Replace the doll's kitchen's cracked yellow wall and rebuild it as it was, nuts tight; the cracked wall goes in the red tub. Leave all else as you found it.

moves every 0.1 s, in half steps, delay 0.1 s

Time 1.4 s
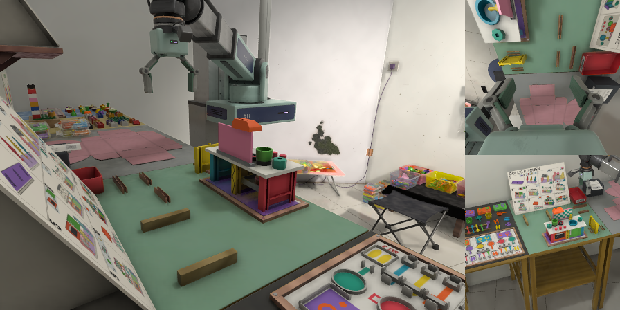C516 R464511421500600500417500444096e472460444

hold
R506498498500504500500
R516496495500512500500
R532492489500522500500
R547490484500534500500
R559490479500542500500
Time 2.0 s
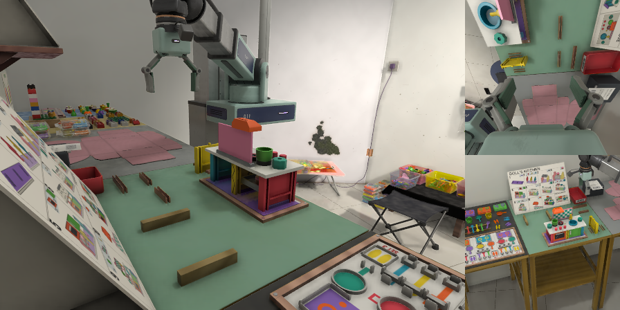C516 R466510420500600500414500449096e474460443

R565494477500548500500
R567496475500550500500
R567498475500550500500
R567500475500550498500
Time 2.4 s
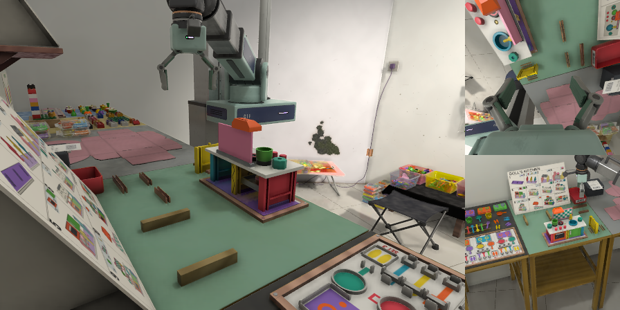C516 R477509416500600500404500472096e483459440

R567500477500550498500
R567500477500550498500
R567500477500550500500
R567500475500550500500
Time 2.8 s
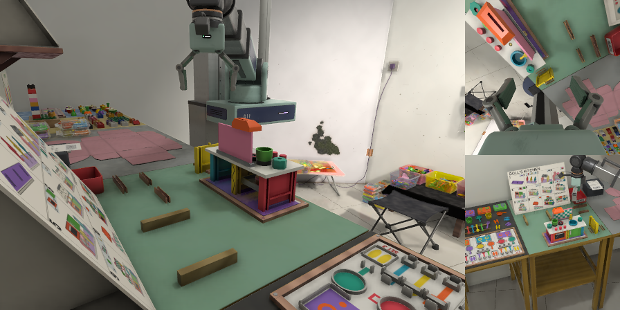C516 R488509412500600500400500501096e492459436

R567500475500550500500
R567500475500550500500
R567502477500550500500
R567506477500550500500
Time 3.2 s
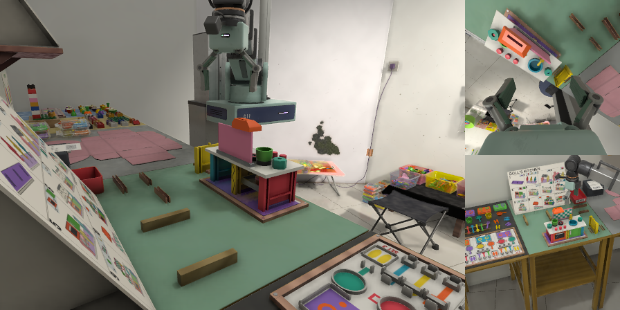C516 R498509409500600500404500527096e502458432

R567510477498550498500
R567516475498550498500
R567524477500550498500
R567528477500550500500
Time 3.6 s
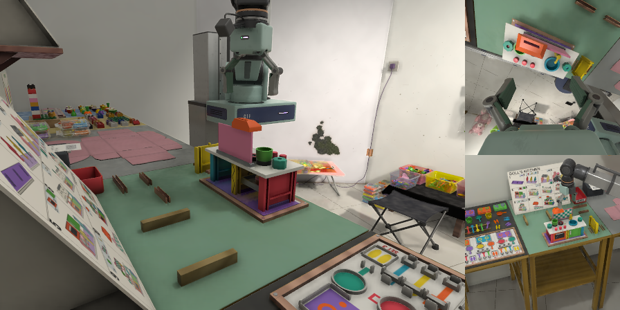C516 R511510404500600500418500557096e511460429

R565532477500548500500
R557528479500542500500
R543522484500532500500
R528514489500522500500
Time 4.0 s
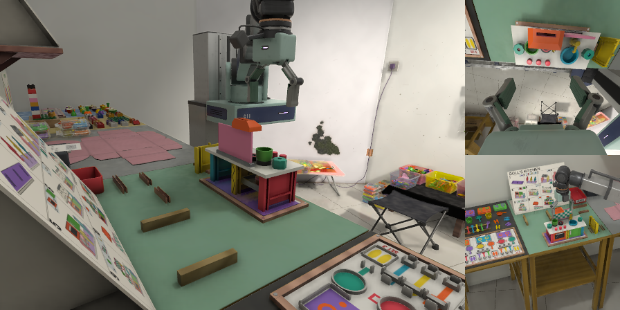C516 R522515400500600500436500577096e521464425

R514508495
hold
hold
hold
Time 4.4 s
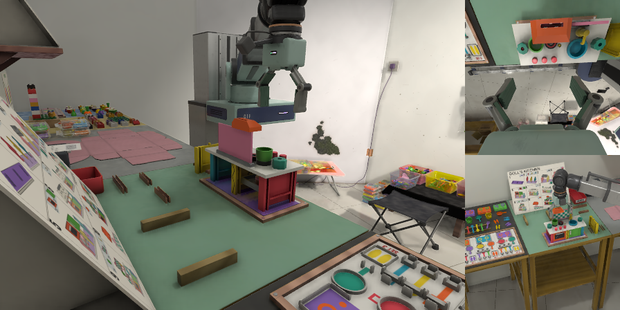C516 R525517399500600500444500583096e524465423

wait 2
R498502496500506500460
R498506494500514500460
R493512488500528500460
R491516484500538500460
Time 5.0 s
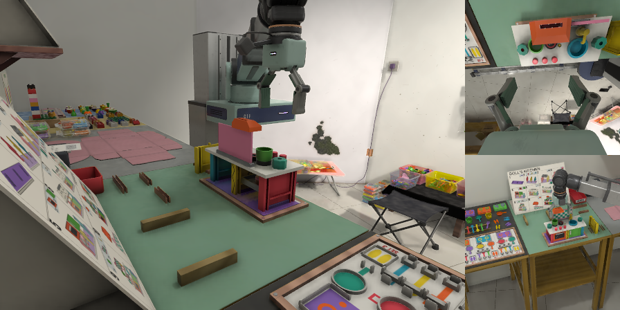C516 R525517399500600500447500585092e524466423

R489518480500546500471
R489518478500548500500
R489518478500550500500
R489520478498550500500
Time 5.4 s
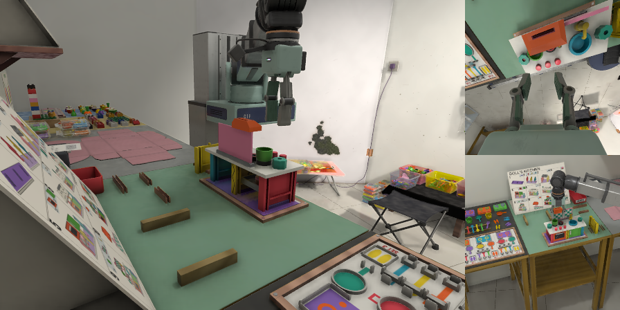C516 R523520395500600500472500596044e522468420

R487522479498550500500
R485526479500550500500
R479534481500546500500
R475542481500542500500
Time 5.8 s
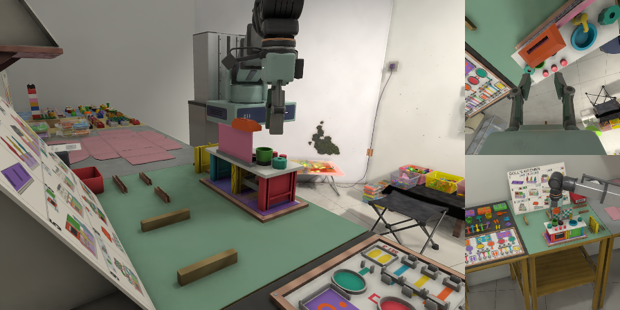C516 R521524392500600500501500600044e521471417

R477548487500530500500
R484548493
R492544496
R496538500500502500500
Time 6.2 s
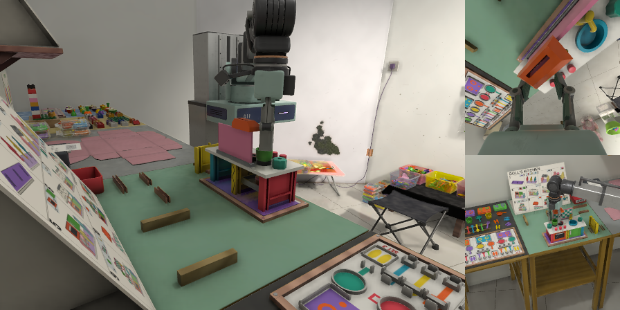C516 R518532390500600500517500599044e517477414

R498526500
hold
R500504500
R500502500498500500486
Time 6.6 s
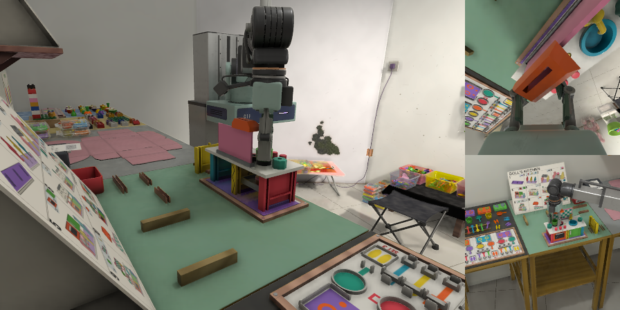C516 R517536390500600500518500598044e517482414

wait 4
R500500500500500500497
hold
hold
R502482500
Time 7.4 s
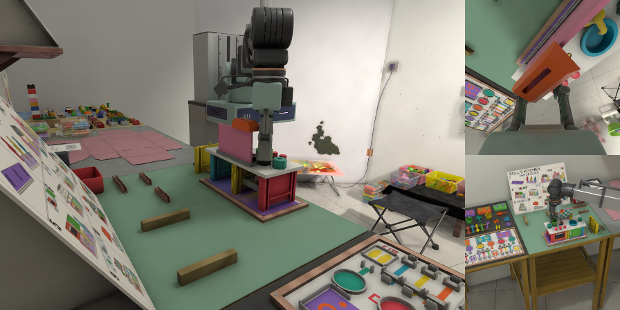C516 R517536390500600500518500598032e517482415

R504466494
R515458475
R528462451
R544478422
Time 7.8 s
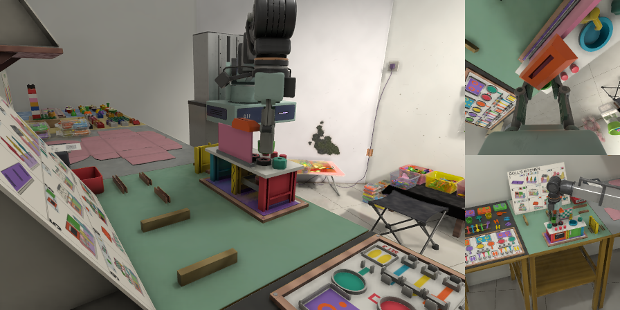C516 R518532389500600499518501598032e518478414

R554494401
R547526396
R529558401
R506590422
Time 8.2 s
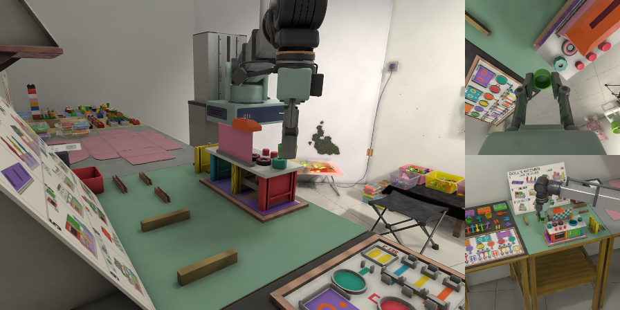C516 R526532372500600500518500598032e524476399

R489606440
R486614467
R489608482
R496584494
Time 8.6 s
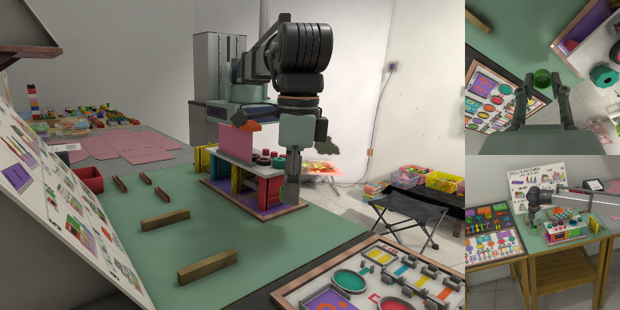C516 R525549362500600500518500598032e524491388

R498560498
R498540500
R500528500500500500512
R500518500
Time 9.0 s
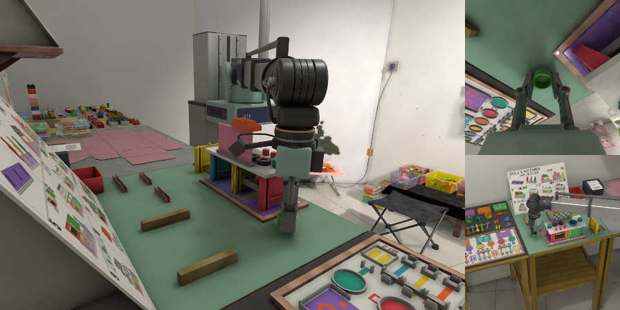C516 R525559362500600500518500598032e524501387

R500508500
hold
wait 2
R500482500
R500462500
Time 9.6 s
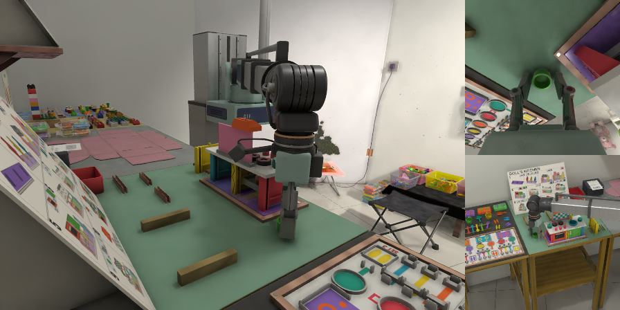C516 R525561362500600500518500598044e524503387

R500428500500504500500
R500400500500508500491
R500380504500518500500
R499376512500526500500
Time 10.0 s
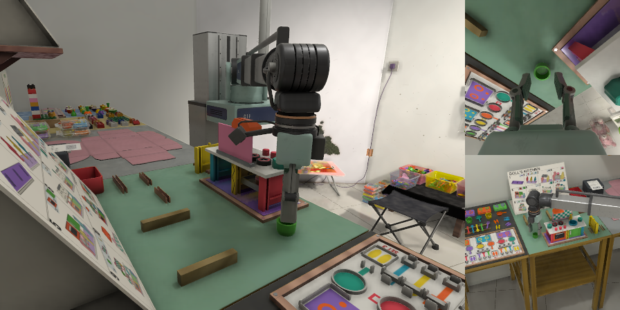C516 R525551362500600500519500598044e524495387

R498394540500534500500
R495418572500540500500
R495452602500542500500
R493482612500540500500
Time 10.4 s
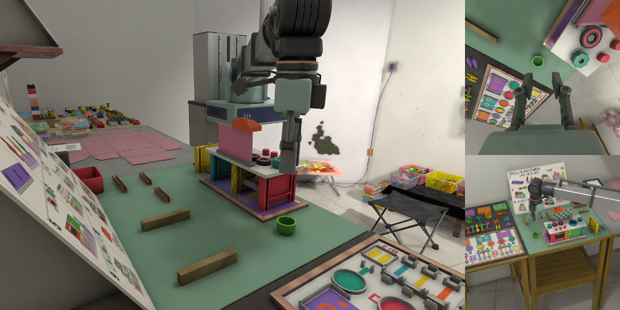C516 R525533367500600500536500593035e524478392

R496512590502528500500
R497532556502518500500
R499540524
R500538508
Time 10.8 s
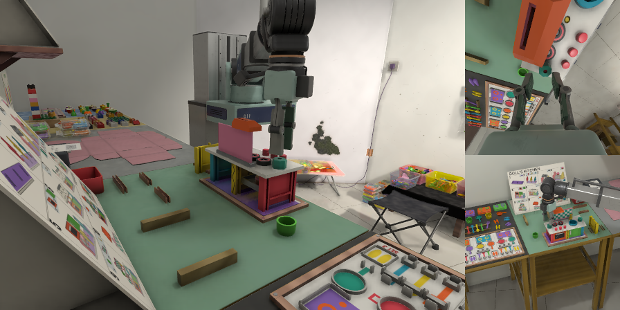C516 R524532383500600500553500585035e523478408

R500524502
hold
hold
R500500500500500500483
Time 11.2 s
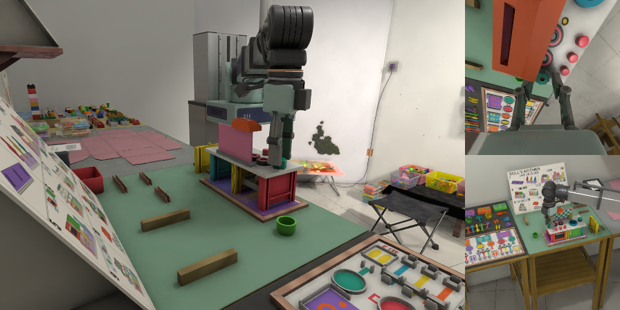C516 R524537384500600500554500584035e523482409

hold
R500500500
hold
hold
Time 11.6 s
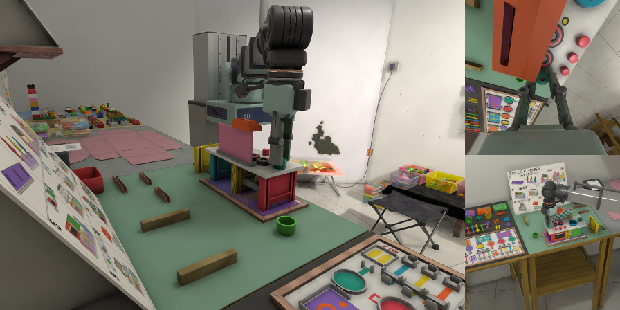C516 R524537384500600500554500584024e523482409

R500500500500500500493
R500500500500500500504
hold
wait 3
R500500500500454500500
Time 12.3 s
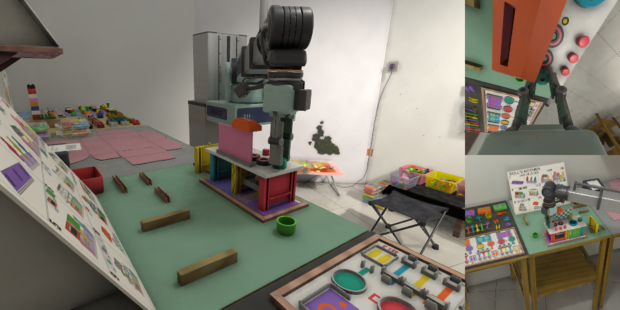C516 R524537384500600500554500584024e523482409

R500500500500408500500
R500500500500370500500
R500500500500360500500
R500500500500356500500
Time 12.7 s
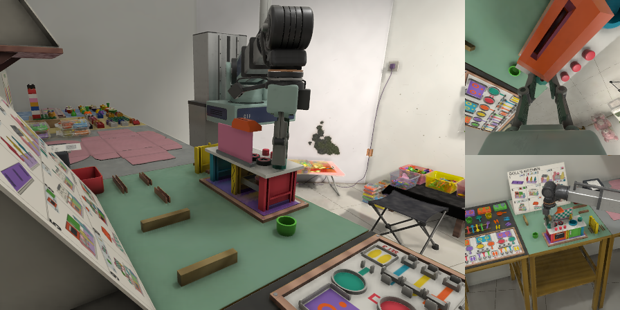C516 R524537384500600500517500599024e523482409

R500500500500356500500
R500500500500356500500
R500500500500356500500
R500500500500356500500
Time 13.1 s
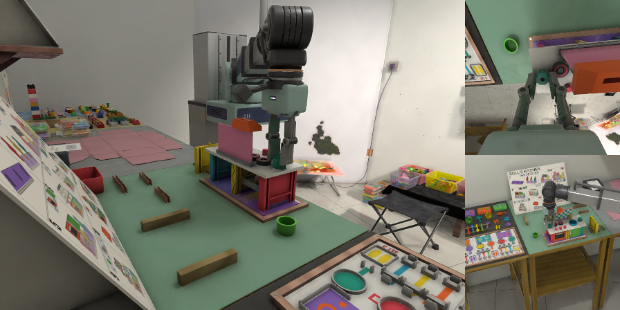C516 R524537384500600500447500585024e523482409

R500500500500356500500
R500500500500356500500
R500500500500356500500
R500500500500356500500
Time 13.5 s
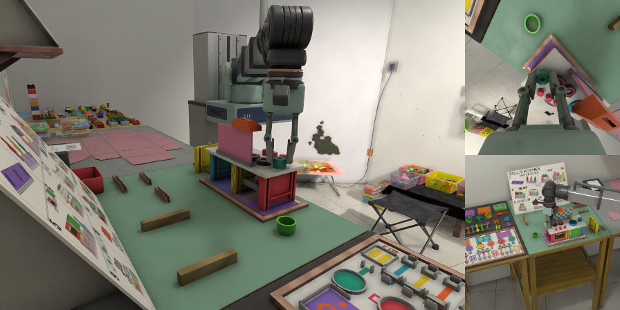C516 R524537384500600500400500508024e523482409

R500500500500356500500
R500500500500356500500
R500500500500356500500
R500500500500356500500
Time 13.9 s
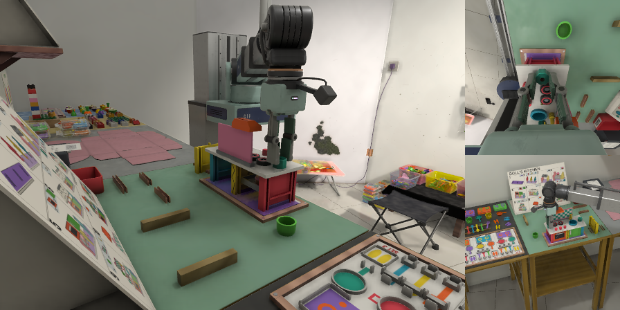C516 R524537384500600500427500431024e523482409

R500500500500356500500
R500500500500356500500
R500500500500356500500
R500500500500356500500
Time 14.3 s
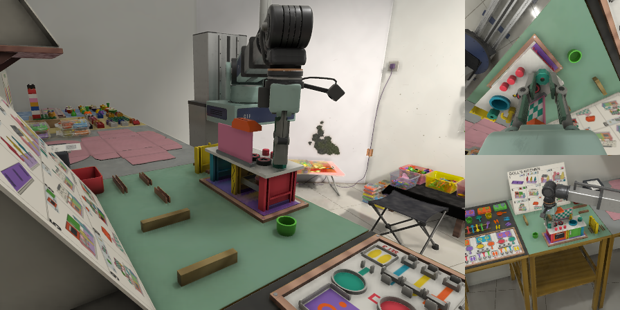C516 R524537384500600500502500400024e523482409

R500500500500356500500
R500500500500356500500
R500500500500362500500
R500500500500390500500
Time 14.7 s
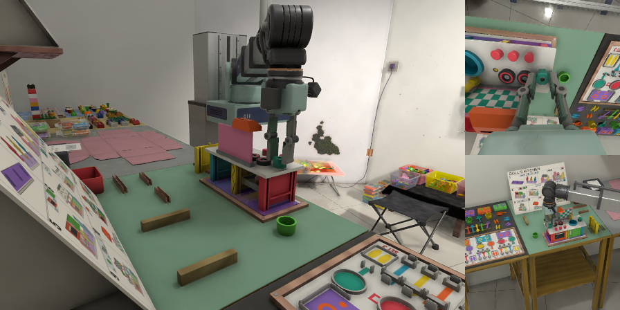C516 R524537384500600500575500434024e523482409

R500500500500426500510
R500500500500460500507
hold
hold
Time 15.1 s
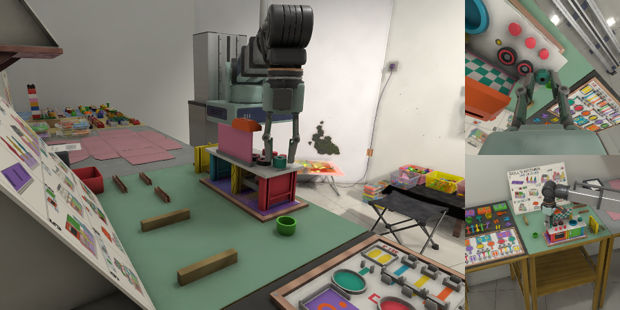C516 R524536384500600500598500478030e523482409

R500500500500508500500
R500500500500546500500
R500500500500592500500
R500500500500626500500
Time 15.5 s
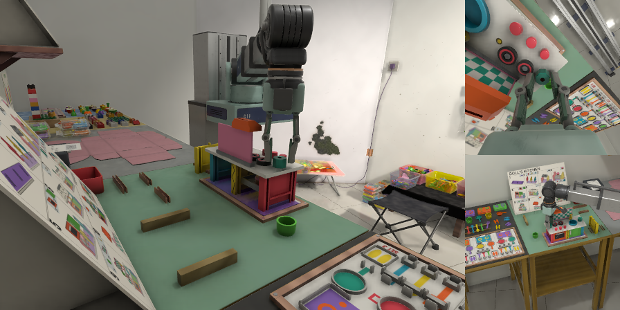C516 R524537384500600500598500480031e523482409

R500500500500640500500
R500500500500642500500
R500500500500644500500
R500500500500644500500
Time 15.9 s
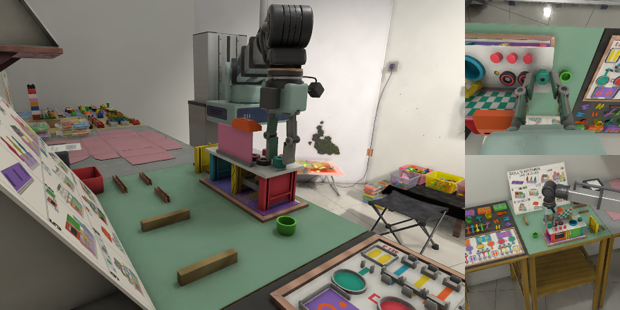C516 R524537384500600500554500416031e523482409

R500500500500644500500
R500500500500644500500
R500500500500644500500
R500500500500644500500
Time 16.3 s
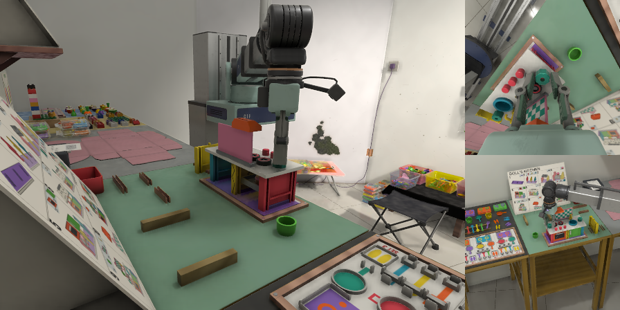C516 R524536384500600500474500403031e523482409

R500500500500644500500
R500500500500644500500
R500500500500644500500
R500500500500644500500
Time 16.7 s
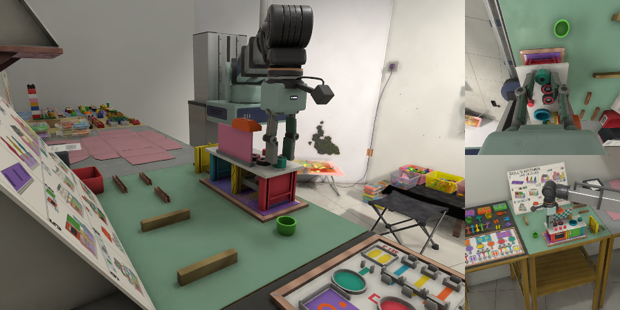C516 R524536384500600500411500454031e523482409

R500500500500644500500
R500500500500644500500
R500500500500644500500
R500500500500644498500
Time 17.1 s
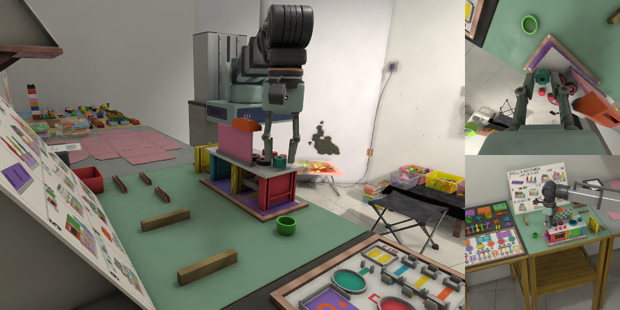C516 R524536384500600500406500535031e523482409

R500500500500644498500
R500500500500644500500
R500500500500644500500
R500500500500644500500
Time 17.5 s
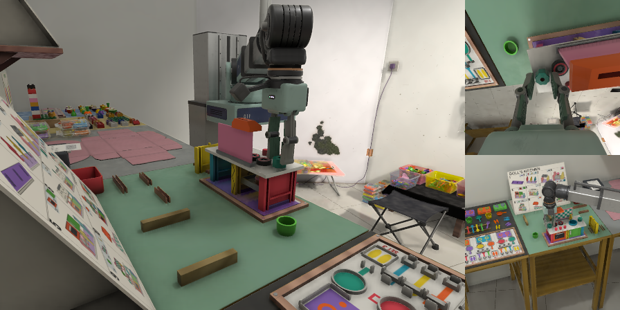C516 R524536384500600500454500589031e523482409

R500500500500644500500
R500500500500644500500
R500500500500640500500
R500500500500612500500
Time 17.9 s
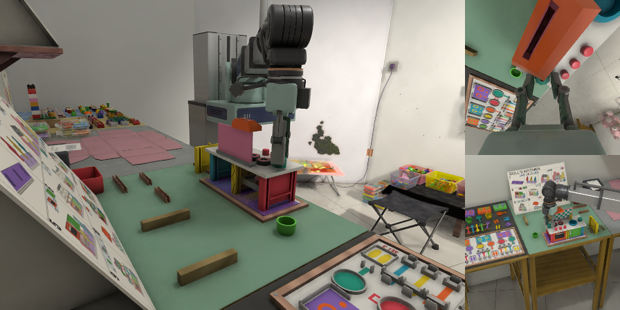C516 R524536384500600500544500590031e523482409

R500500500500578500500
R500500500500542500500
R500500500500520500500
hold
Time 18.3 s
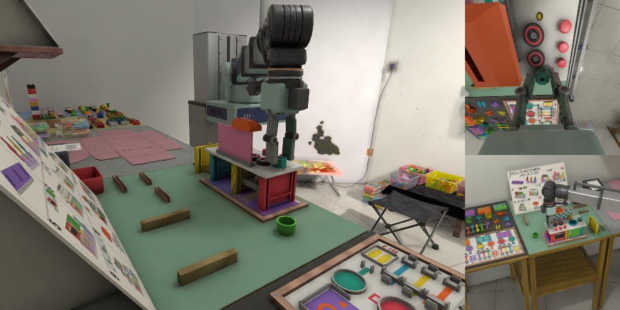C516 R524536384500600500582500557031e523482409

R500500500500502500487
hold
hold
hold
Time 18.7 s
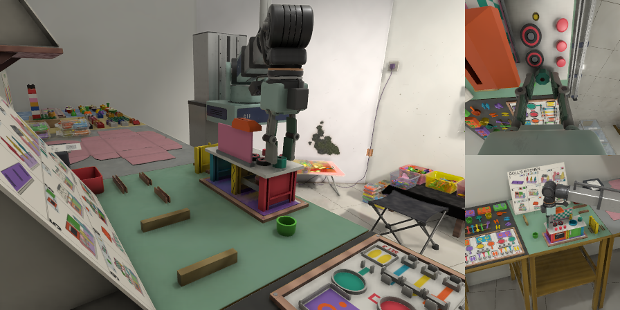C516 R524536384500600500585500552031e523482409

hold
hold
R500500500500500500493
R500500500500500500504
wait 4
R500500500500452500500
R500500500500406500500
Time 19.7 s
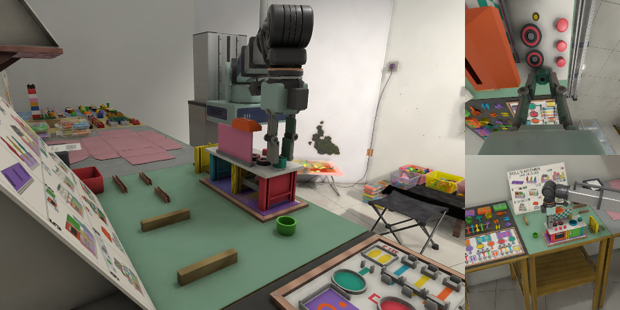C516 R524536384500600500585500552024e523482409

R500500500500370500500
R500500500500360500500
R500500500500358500500
R500500500500356500500
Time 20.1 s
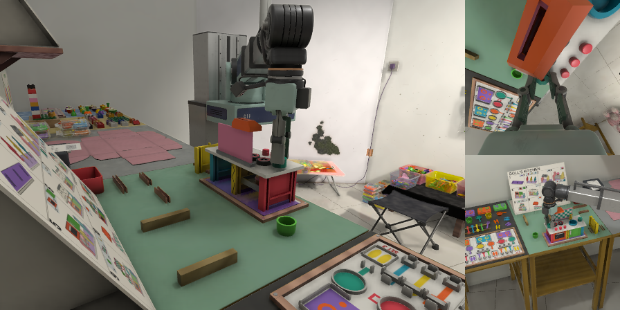C516 R524536384500600500530500595024e523482409

R500500500500356500500
R500500500500356500500
R500500500500356500500
R500500500500356500500
